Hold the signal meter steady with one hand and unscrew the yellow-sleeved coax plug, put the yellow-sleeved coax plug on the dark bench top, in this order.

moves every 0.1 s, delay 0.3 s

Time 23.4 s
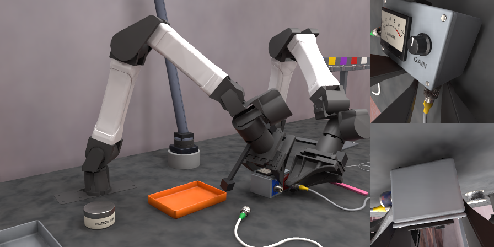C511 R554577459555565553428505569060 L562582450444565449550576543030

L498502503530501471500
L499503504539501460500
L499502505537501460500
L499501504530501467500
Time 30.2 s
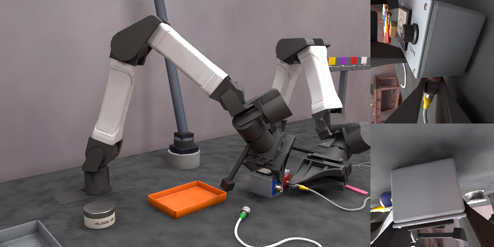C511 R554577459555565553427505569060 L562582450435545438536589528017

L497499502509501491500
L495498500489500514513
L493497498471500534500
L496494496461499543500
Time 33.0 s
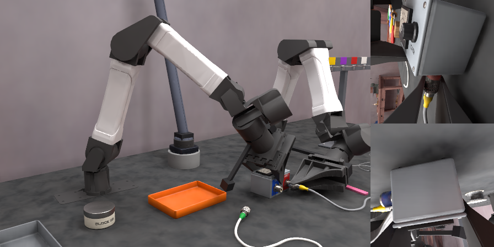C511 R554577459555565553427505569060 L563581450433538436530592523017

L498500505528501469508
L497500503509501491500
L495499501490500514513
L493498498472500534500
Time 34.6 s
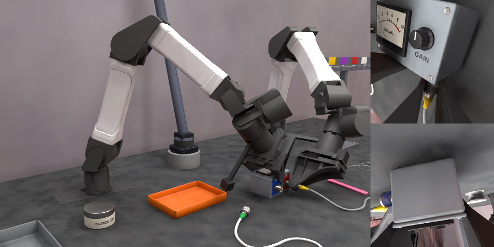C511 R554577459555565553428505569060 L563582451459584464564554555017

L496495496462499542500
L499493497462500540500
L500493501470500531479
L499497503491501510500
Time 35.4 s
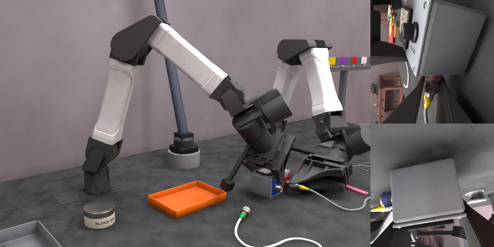C511 R554577459555565553427505569060 L562581450433537436530593523019

L499501505529501469508
L497500503510501491500
L495499501490500514513
L493498499472500534500
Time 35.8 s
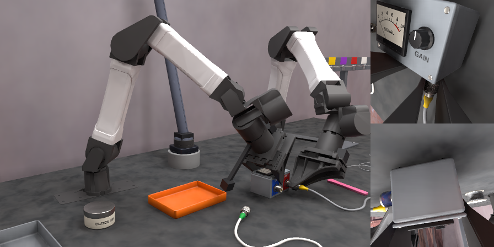C511 R554577459555565553428505569060 L563582451460584463564555554017

L496494496462499543500
L498493498462500541500
L500493501470500531479
L499498503491501509500
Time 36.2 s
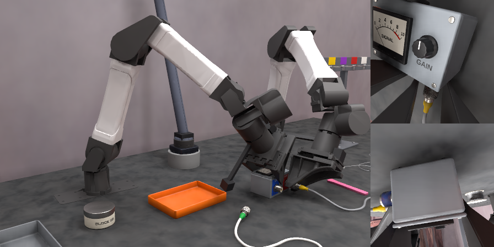C511 R554577459555565553427505569060 L562583451455579459559561552030

L498500502511501489500
L498503503529502471500
L499503505539502460500
L500502506537501460500
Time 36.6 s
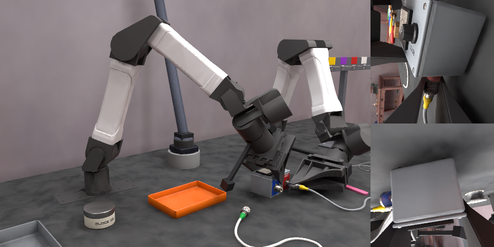C511 R554577459555565553427506569060 L562581450433538436530593523017

L499501504528501469509
L497500502509501491500
L496499500490500514513
L494498498472500534500
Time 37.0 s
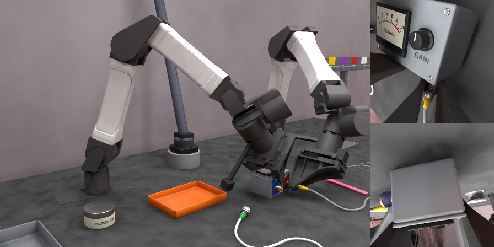C511 R554577459555565553428505569060 L563582451460584463564554554017

L496494496462499543500
L498492497462499541500
L500493501470500531479
L500498503491501510500
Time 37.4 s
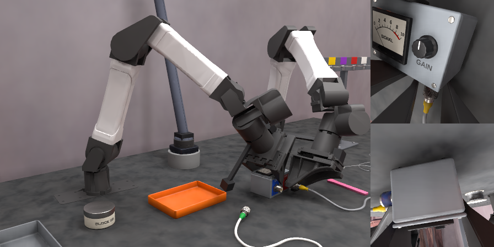C511 R554577459555565553427505569060 L562583451454579459560561552030

L499501503512501489500
L499503504529501471500
L499503505539501460500
L500503506538501460500
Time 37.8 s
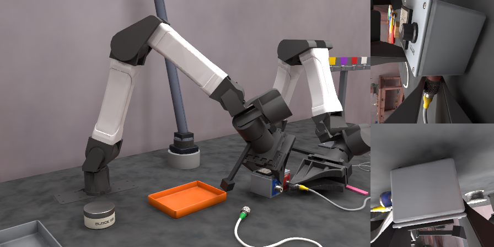C511 R554577459555565553427506569060 L562581450433538436530593523017

L500502505529501468508
L498500502509501491500
L496499500490500514513
L494498498472500533500
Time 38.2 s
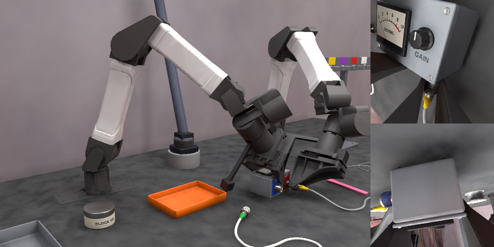C511 R554577459555565553427505569060 L563582451460584463564555555017

L496495497462499542500
L498493498462500540500
L500493501471500531479
L499497503491501510500
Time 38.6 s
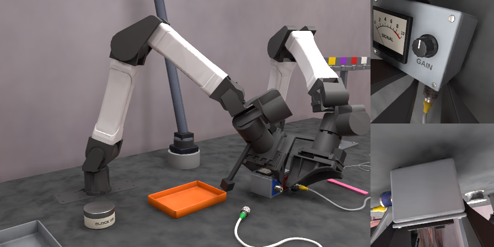C511 R554577459555565553427505569060 L562583451454579459559561552030

L499502503512501489500
L498503503529501471500
L499504504539501460500
L500503505538501460500
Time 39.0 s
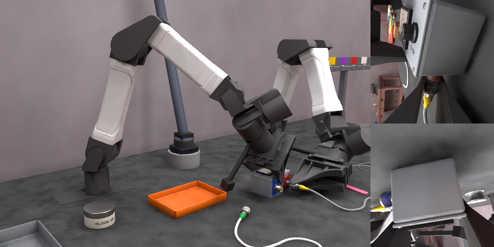C511 R554577459555565553427505569060 L562581450433538436530592523017

L501502504530501467500
L499501503518501480500
hold
hold
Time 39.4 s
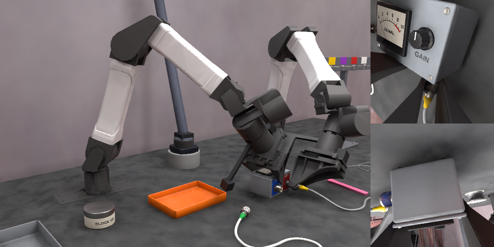C511 R554577459555565553428505569060 L563582451459584464564555555017

L497501501
L497501501500501503508
L497501500492500512500
L496500499482500523513
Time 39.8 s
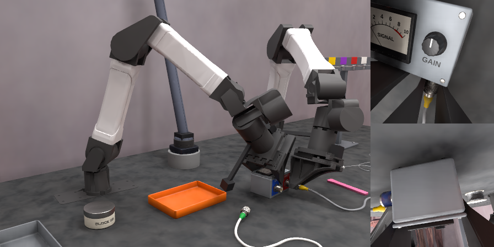C511 R554577459555565553428505569060 L564582451476594477572533561017

L495499498469499535500
L496495496461499542500
L498493498462500540500
L499493501471501531479
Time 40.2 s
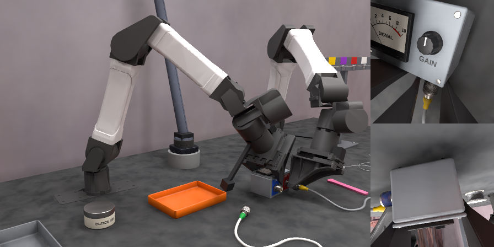C511 R554577459555565553427505569060 L563583451464588468566548557030

L499497504491501510500
L499502503512501489500
L498503503529501471500
L499504505539501460500
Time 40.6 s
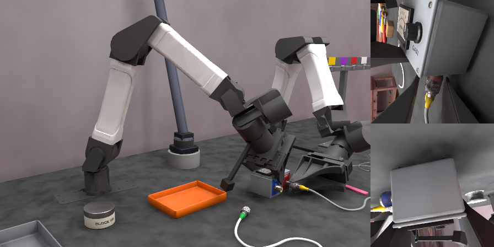C511 R554577459555565553427505569060 L562581450433539437531592524022

L500503505538501459500
L499502505529501468508
L498500502509501491500
L496499501489500514513
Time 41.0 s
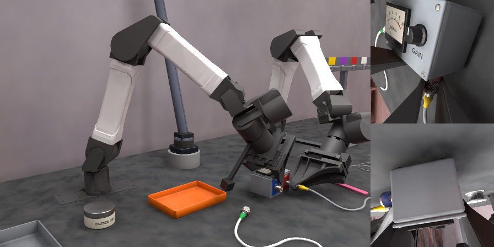C511 R554577459555565553428505569060 L563582450449572453555569547017

L494498499472500534500
L495494497462499542500
L498493497462499540500
L500493500470500531479
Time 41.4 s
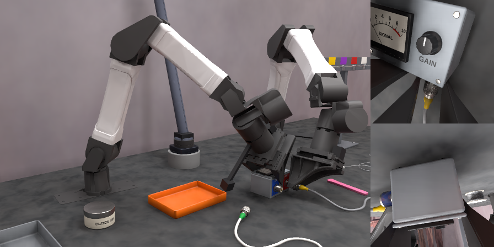C511 R554577459555565553427505569060 L563583451464587467566549557030

L500497503491501510500
L499502503512501488500
L499503503529502471500
L499504504539502461500
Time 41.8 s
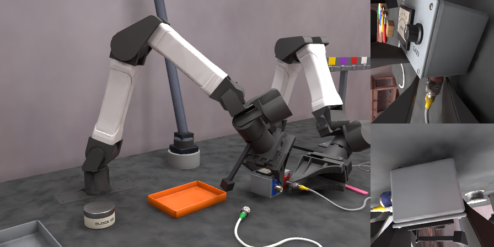C511 R554577459555565553427505569060 L562581450433539437531592524030

L500503504538501460500
L500502504529501468508
L498501502509500490500
L496500500489500513513
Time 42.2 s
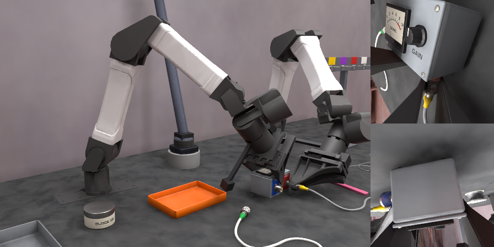C511 R554577459555565553428505569060 L563582451448572454555570546017

L495499497472499533500
L496494495462499542500
L498492497462499541500
L500493501470500531479
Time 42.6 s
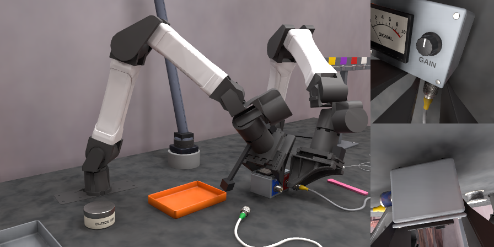C511 R554577459555565553427505569060 L563583451464588468566548557030

L499498503491501510500
L498499502511502489500
L499502503529502471500
L499503505539502460500
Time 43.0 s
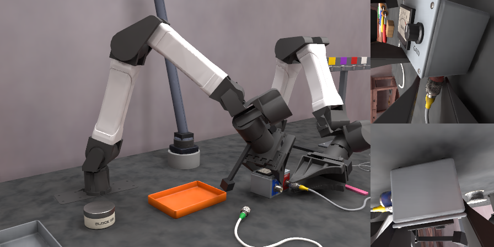C511 R554577459555565553427505569060 L562582450434540437531592525018

L500502505537501460500
L499501505528501469508
L498499502509501491500
L496498500489500514513
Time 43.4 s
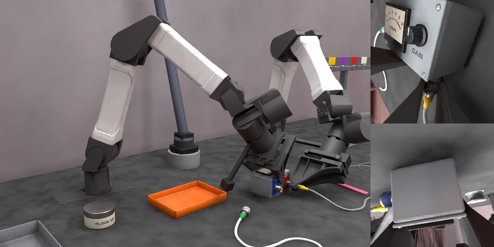C511 R554577459555565553428505569060 L563582450449573454555569547017

L493497498472500534500
L496495497462499543500
L499493498462500541500
L500493502470500531479
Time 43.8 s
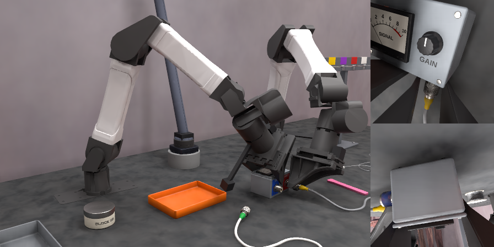C511 R554577459555565553427505569060 L563583451464588468567548557030

L499497504491501510500
L498502503512501488500
L498503503529501471500
L499503505539501460500
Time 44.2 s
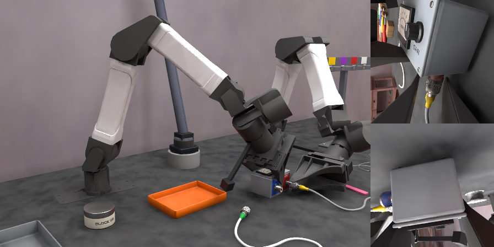C511 R554577459555565553427505569060 L563581450433539437531592524026

L500503506537501461500
L499502505529501469508
L497501503509501491500
L496500501490500513513
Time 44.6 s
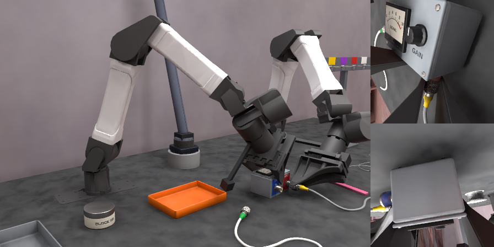C511 R554577459555565553428505569060 L563582451449573454555569547017

L494499499473500533500
L496494496462499543500
L498492498462500541500
L500493501470500531479
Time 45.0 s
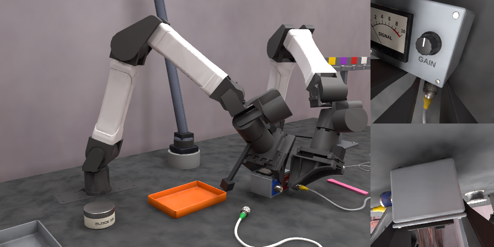C511 R554577459555565553427505569060 L563583452464588468567548557030

L499498503491501509500
L499499502511501489500
L499503503529502471500
L499503504539502461500
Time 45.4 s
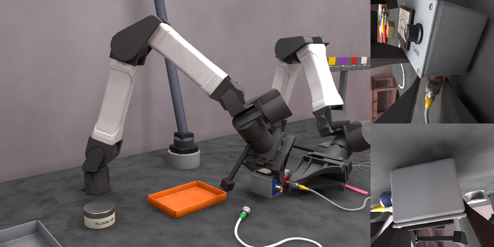C511 R554577459555565553427505569060 L563582450434540437532592525018

L500502504538501460500
L500501504529501468508
L498500501508500490500
L496500499489500513513
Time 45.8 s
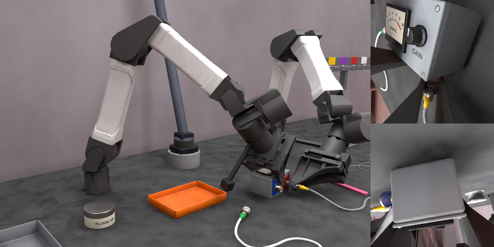C511 R554577459555565553428505569060 L563582451448572454555569547017

L493499497472500533500
L496495496461499543500
L498492498461499541500
L500493501470500531479
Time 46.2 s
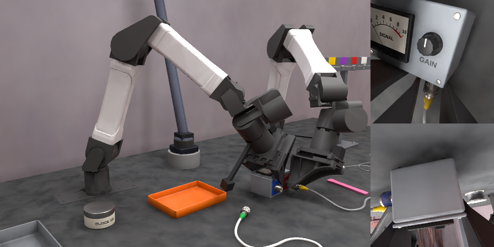C511 R554577459555565553428505569060 L564582451468590470568544559028

L499497503491501510500
L499502502512501489500
L499503502529502471500
L499504504539502460500
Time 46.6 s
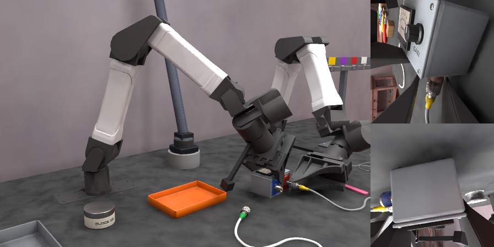C511 R554577459555565553427505569060 L562581450433539437531592524024

L500503505537501460500
L500502504530501467500
L498501503518501480500
L497500502
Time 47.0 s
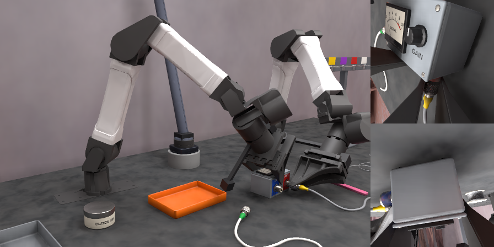C511 R554577459555565553428505569060 L563582450449572454555569547017

hold
hold
L496501501
L496501501496501507509
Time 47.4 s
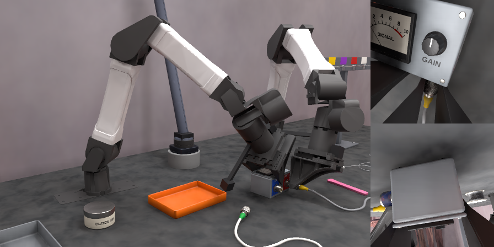C511 R554577459555565553428505569060 L564582451476594477572533561017

L496501500487500517500
L495500498475500530513
L494497496464500541500
L497493497461500543500
L499492499465500537500
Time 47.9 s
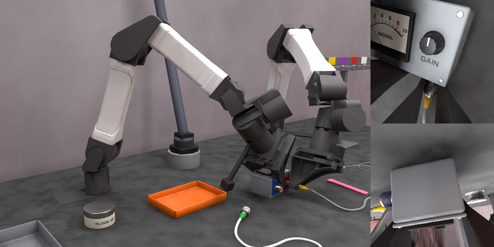C511 R554577459555565553428505569060 L563582451469591471569543559017

L500495503480501521479
L499499504501501499500
L499503502522501478500
L499504502536501464500
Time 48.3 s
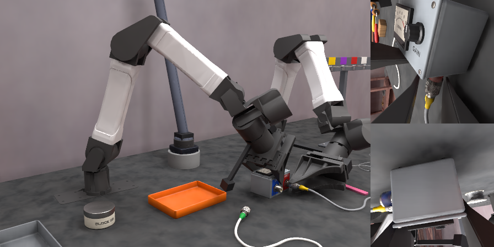C511 R554577459555565553428505569060 L562581449435544438534590528030

L500503504539501459500
L500502504534501462500
L499501503519500478508
L497500501499500502500
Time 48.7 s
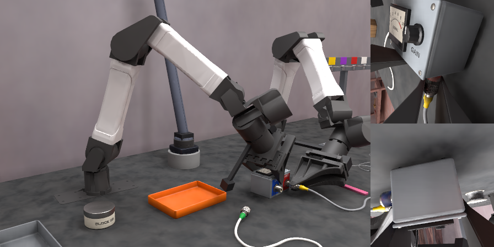C511 R554577459555565553428505569060 L563582450443565449550576542017

L495499498480500524513
L494498497465500540500
L497494497461500543500
L499492499465500537500
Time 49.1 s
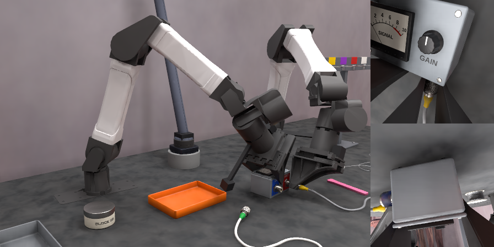C511 R554577459555565553428505569060 L564582451468590470569543558017

L499495502481501520479
L499500503502501499500
L499504502522500479500
L499504502535501464500
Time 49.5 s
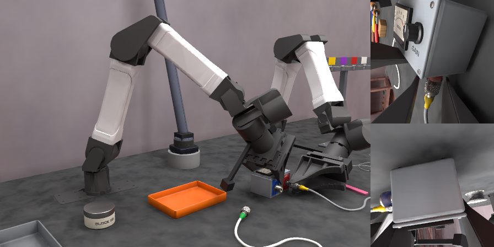C511 R554577459555565553428505569060 L562581449434544438534590527030

L500504504539501458500
L501503503535500462500
L499501502519500478508
L497500499499500501500
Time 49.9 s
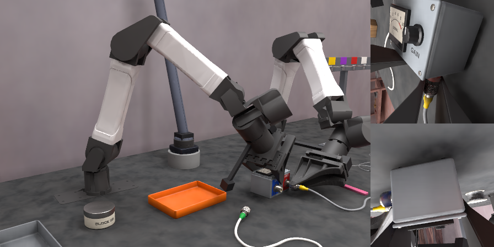C511 R554577459555565553428505569060 L563582450443565449550576541017

L496499497479500524513
L495497495465499540500
L496493496461499543500
L499492499464500538500
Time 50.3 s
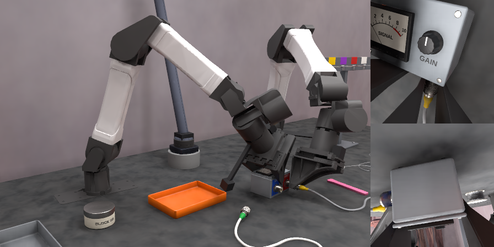C511 R554577459555565552428505569060 L563582451468590471569544558017

L499495503480501521479
L499500505502501498500
L499504503522501478500
L499504504536501464500
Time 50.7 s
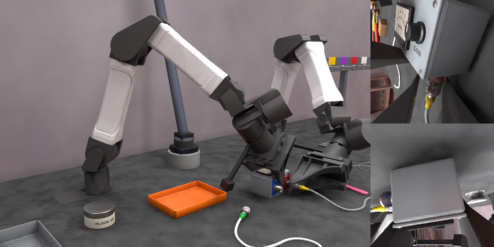C511 R554577459555565553428505569060 L562581449434543438534590527030

L500504505539501459500
L500502505535501462500
L499501504519501479509
L496500502499500502500
